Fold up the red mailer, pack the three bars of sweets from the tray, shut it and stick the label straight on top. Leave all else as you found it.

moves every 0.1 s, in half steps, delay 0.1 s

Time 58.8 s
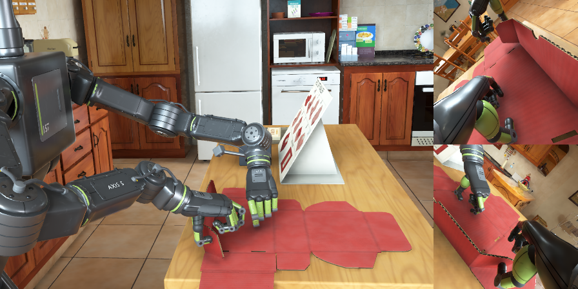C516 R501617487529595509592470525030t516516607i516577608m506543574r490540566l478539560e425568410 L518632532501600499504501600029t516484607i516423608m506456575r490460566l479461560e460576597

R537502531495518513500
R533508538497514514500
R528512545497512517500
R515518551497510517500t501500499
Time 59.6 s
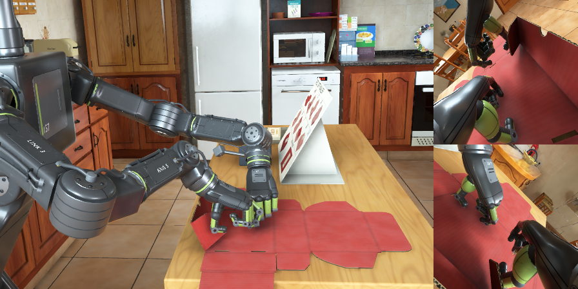C516 R507622504507600501599493511028t515517607i516577608m506543574r490540566l478539560e444572430 L518632532501600499504501600029t516484607i516423608m506456575r490460566l479461560e460576597

R475522526498500510500
R484510515500500506500
R494496505500498500500t501499500
R503470503502492493500
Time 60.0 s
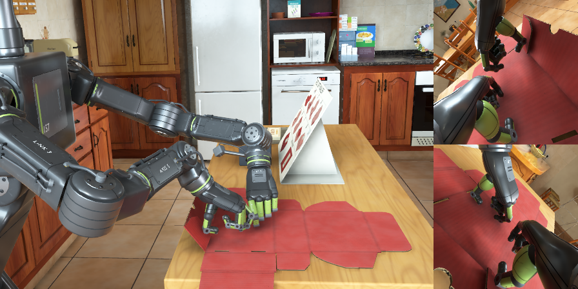C516 R502625509501600500599499511028t516517607i516577608m506543574r490540566l478539560e446574435 L518632532501600499504501600029t516484607i516423607m506456575r490460566l479461560e460576597

R508448500502486487500
R516432496503482483500
R523434487505476485500t500499500
R541456465505468490500e485456451 Li498495502
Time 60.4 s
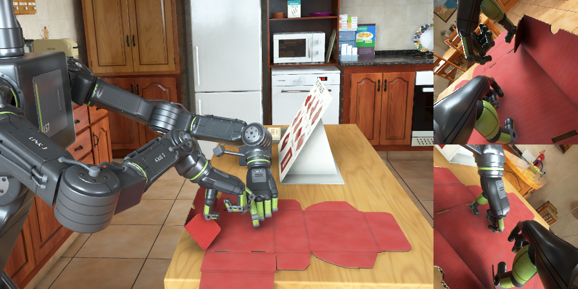C516 R504614509511599502597489523029t517517607i516577608m506543574r490540566l478539560e446571431 L518632532501600499504501600029t516483607i516423607m506456575r490460566l479461560e460576597

R560478441503462494500t499500500
R569492427502458496500
R569496424503458497500 Lt500503502
R567500429503462497500
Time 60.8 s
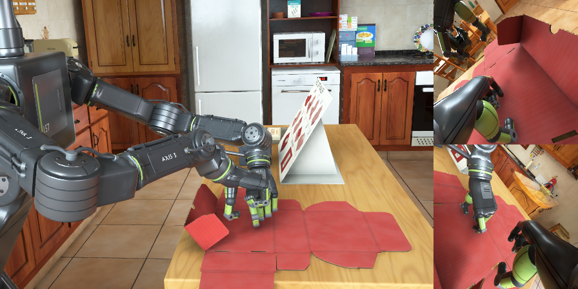C516 R516609496513599507585485550029t516516607i516577608m506543574r490540566l478539560e442562422 L518632532501600499504501600029t516484607i516423607m506456575r490460566l479461560e460576597

R566504433502466496500
R563524436500470497500
R564550434497472500500
R556572442494474503500
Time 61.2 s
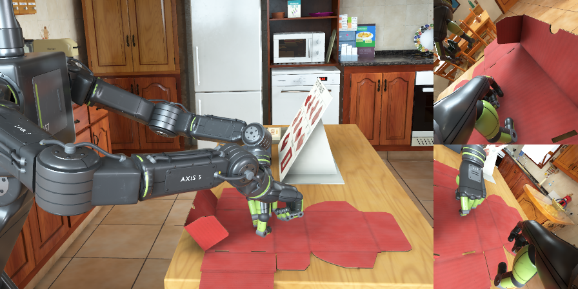C516 R529612482511599511570484569029t516516607i516577608m506543574r490540566l478539560e443559421 L518632532501600500504500600029t516483607i516423607m506456575r490460566l479461560e460576597

R543576455494480503500
R526564473496488501500
R512546489 Lt499503501
R503528497
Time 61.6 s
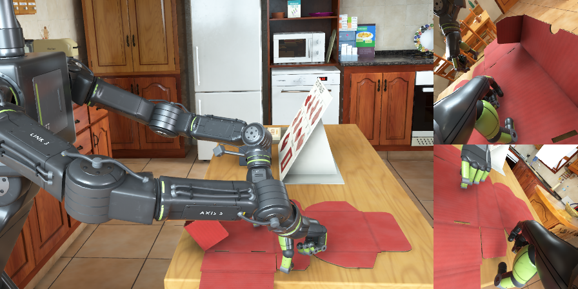C516 R537627474508599510561487578029t516516607i516577608m506543574r490540566l478539560e449567433 L518632532501600500504500600029t516483607i516423607m506456575r490460566l479461560e460576597

R501512499
R501504499500500500500 Lt498503502
hold
hold
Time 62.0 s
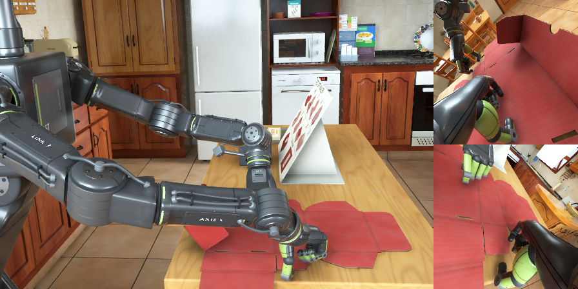C516 R537629473508599510561487578029t516516607i516577608m506543574r490540566l478539560e449569435 L518632532501600499504501600029t516483607i516423607m506456575r490460566l479461560e460576597

R501502501
R501506501
R501508501
R501510501 Lt498503502
R501500501
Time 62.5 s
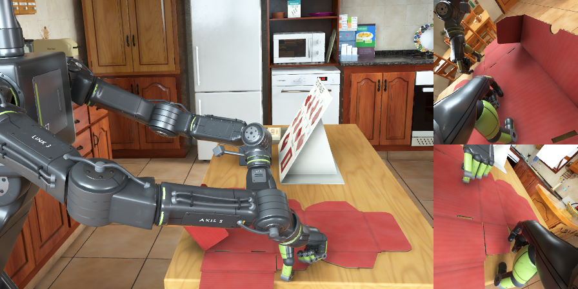C516 R537630473508599510561487578029t516516607i516577608m506543574r490540566l478539560e449570435 L518632532501600499503500600029t516483607i516422607m506456575r490460566l479461560e460576597

hold
hold
Lt497503502
hold
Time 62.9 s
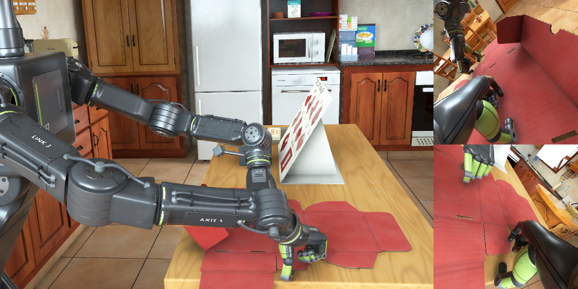C516 R536630474508599510561487578029t516517607i516577608m506543574r490540566l478539560e449570435 L518632532501600499503500600029t516483607i516422607m506456575r490460566l479461560e460576597

hold
R504502516
R505504531
R505502526
R503502509
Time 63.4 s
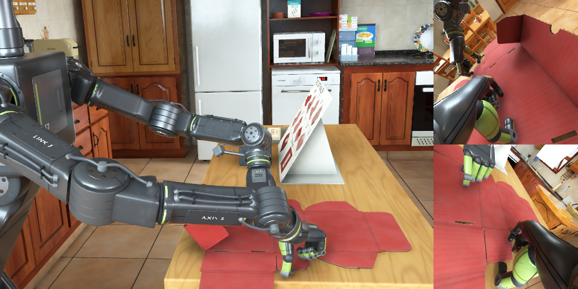C516 R537630477508599510561488578029t515516607i516577608m506543574r490540566l478539560e449570437 L518632532501600499503501600029t516483607i516422607m506456575r490460566l479461560e460576597

hold
R503502503t501501500
hold
Rt502501500
R501500504
R503494506501500499500
R504488507506500497500t502501499
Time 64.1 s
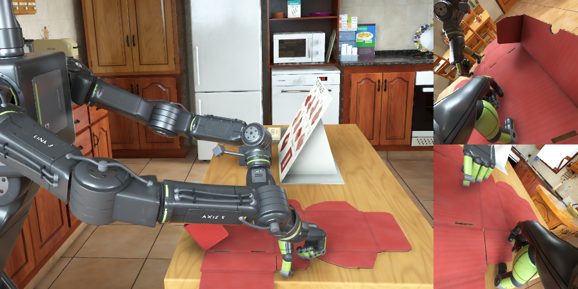C516 R537630477508599510561488578029t515516607i516577608m506543574r490540566l478539560e450570437 L518632532501600500503500600029t516483607i516423607m506456575r490460566l479461560e460576597

R503482509509500495500
R502480511510500493500
R502480511512500492500
R502478511513500491500
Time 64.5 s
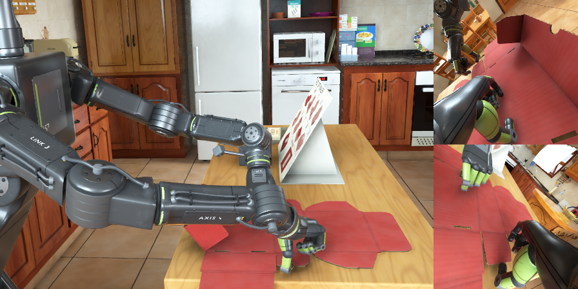C516 R537627478511598514560482578030t515516607i516577608m506543574r490540566l478539560e448570435 L518632532501600500503500600029t516484607i516423607m506456575r490460566l479461560e460576597

R504476513515502489500t502502499 Lt497503502
R502476514516502488500
R502476517516500488500
R504476519519500488500t502502499
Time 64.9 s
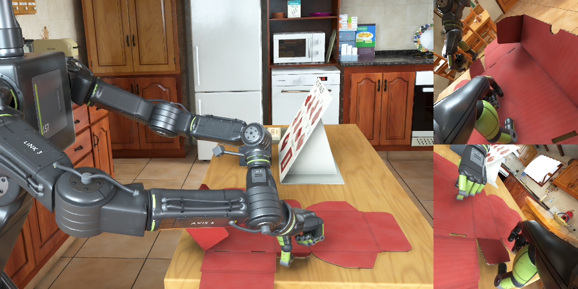C516 R537622479519595524559470575029t516516607i516577608m506543574r490540566l478539560e445572431 L518632532501600500503500600029t516484607i516423607m506456575r490460566l479461560e460576597

R504476521519500488500t502502499
R503478524517500486500t502502499
R503480530519500485500
R505482534519500488500
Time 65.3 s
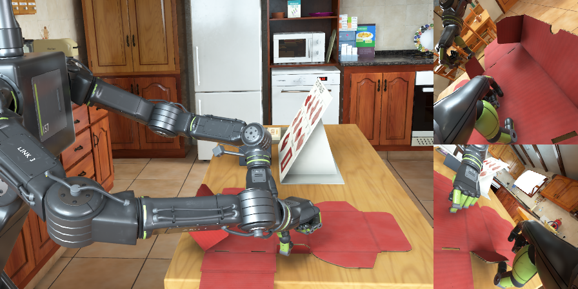C516 R537615482528589535555455571027t517518606i516577608m506543574r490540566l478539560e441576429 L518632532501600500503500600029t515484607i516422607m506456575r490460566l479461560e460576597

R507486548513500491500e500514511
R508492561507502496500t500498500e508504514 Li499496502
R509506568499502501500t499497501e518496522 Li499496503
R512518565490502507500t499496501 Li499497503
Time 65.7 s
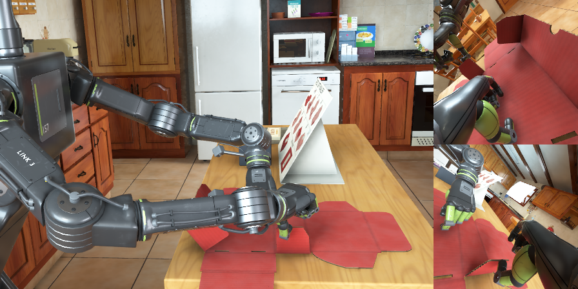C516 R538610491534583543551445566025t518520605i516577608m506543574r490540566l478539560e441578431 L518632532501600500503500600029t515484607i516422607m506456575r490460566l479461560e460577597

R512518554485502511500t499497501
R507520540483502514500
R506524533481500515500
R507528531481500515500 Li499497502
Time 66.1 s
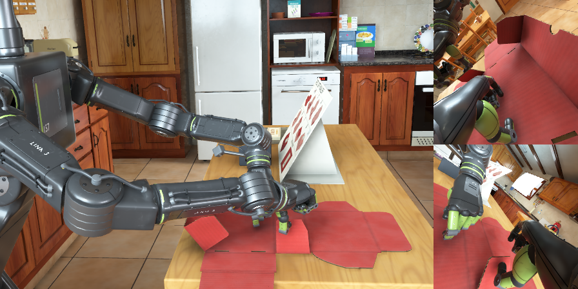C516 R540615503528590534556456570029t516516607i516577608m506543574r490540566l478539560e447573436 L518632532501600499503501600029t515484607i516422608m506456575r490460566l479461560e460576597

R507536531483500514500
R507540531484500512500
R506540527490500510500
R505530517494500505500t500501499
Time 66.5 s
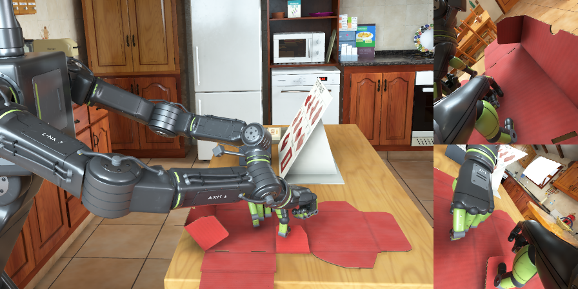C516 R540622509518596522560471575030t516515607i516577608m506543574r490540566l478539560e454570446 L518632532501600499503501600029t515484607i516422608m506456575r490460566l479461560e460576597

R503512509496500504500
R501488501496498501500
R502458496496494501500
R495436489497492503500e507458472
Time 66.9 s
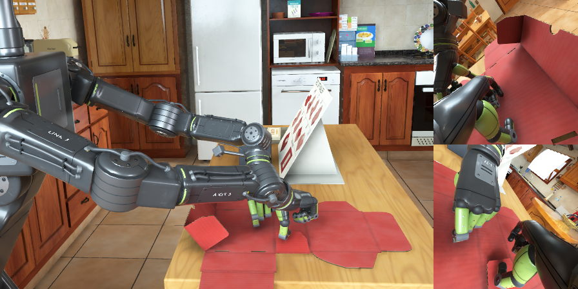C516 R541624511515597518560476576028t516517607i516577608m506543574r490540566l478539560e455570449 L518632532501600499503501600029t515484607i516422608m506456575r490460566l479461560e460576597

R468430475497494503500
R439442456496496504500
R419456439497498506500 Lt497502502
R415468429497500506500 L496536504
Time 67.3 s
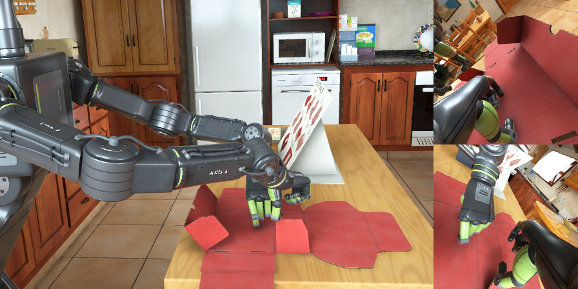C516 R533611506513598516557480579028t516517607i516577608m506543574r490540566l478539560e453561437 L518632532501600499503501600029t515484607i516422608m506456575r490460566l479461560e460577597

R424492413496500504500 Lt498502502
R437510397496500504500e431490420
R444524391496498507500e430494431
R450530388e428502441 Li500497501
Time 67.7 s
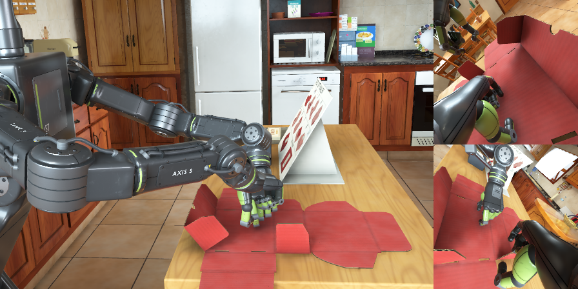C516 R517608487511599513558483580028t516517607i516577608m506543574r490540566l478539560e439556417 L518632532501600499503501600029t515484607i516422608m506456575r490460566l479461560e460577597

R458540391496500504500e434508453
R469552400e447510467
R481564419
R492566439
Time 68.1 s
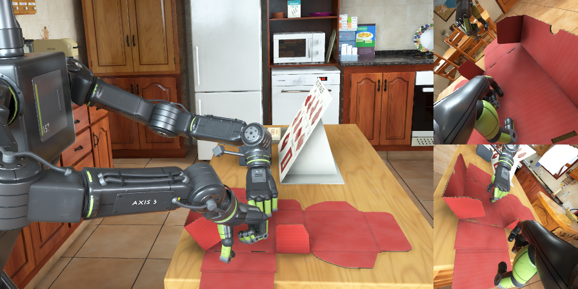C516 R507616464508599510558487580028t516517607i516577608m506543574r490540566l478539560e425557406 L518632532501600500503500600029t515484607i516422607m506456575r490460566l479461560e460577597

R498556466 Li499498501
R503538489 Li499498502
R503520500
hold
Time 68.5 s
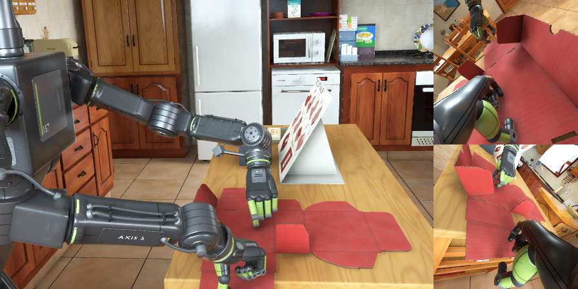C516 R505628455508599511558487581028t516517607i516577608m506543574r490540566l478539560e422562406 L518632532501600500503500600029t515484607i516422607m506456575r490460566l479461560e460576597

hold
hold
R504502502501500499500 Li500499502
R503502500507500496500
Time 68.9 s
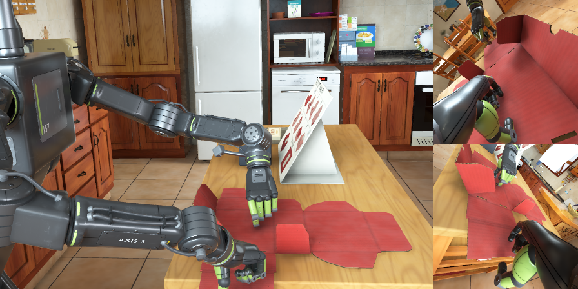C516 R505629455508599510558487581028t516517607i516577608m506543574r490540566l478539560e422563406 L518632532501600500503500600029t515484607i516422607m506456575r490460566l479461560e460576597

R503504500512500492500 Lt498502502
R501506499513502491500
R500508500515502489500
R501506499516500488500
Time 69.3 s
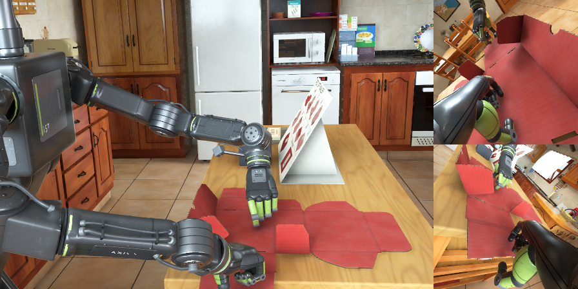C516 R505630455514597519557476579028t516517607i516577608m506543574r490540566l478539560e420565406 L518632532501600500503500600029t515484607i516422608m506456575r490460566l479461560e460577597

R501506499517500489500
R501508501516500491500
R503508509513500491500 Li499499501
R504506516512500492500 Lt497501502
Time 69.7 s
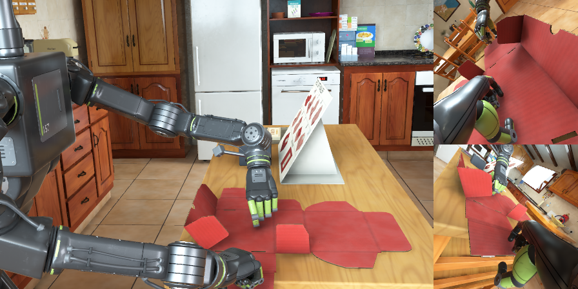C516 R505631456522593530554462575028t516517607i516577608m506543574r490540566l478539560e416571406 L518632532501600500503500600029t515484607i516422608m506456575r490460566l479461560e460577597

R506504527 Lt498501502
R506500536
R506486530496500501500e514482498
R504472519493500504500
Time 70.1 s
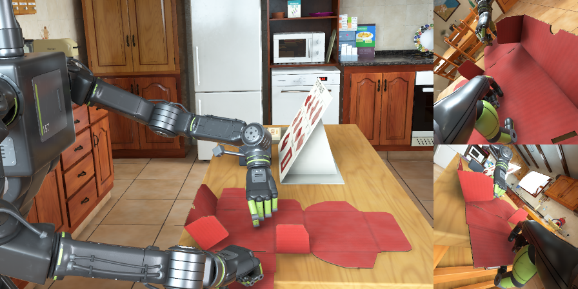C516 R506631462524591534553458574028t516517607i516577608m506543574r490540566l478539560e415574408 L518632532501600500503500600029t515484607i516422607m506456575r490460566l479461560e460576597

R504458513494500505500
R502452514t500499500
R504444516503500497500
R504440521510500493500
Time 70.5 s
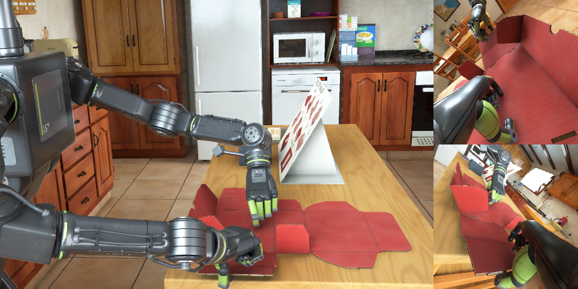C516 R506622464523592531554462575029t516516607i516577608m506543574r490540566l478539560e417567405 L518632532501600500503500600029t515483607i516422607m506456575r490460566l479461560e460576597

R503438527516500491500 Li500500502
R505442534516500491500
R506442547510500493500
R507442560e523472501
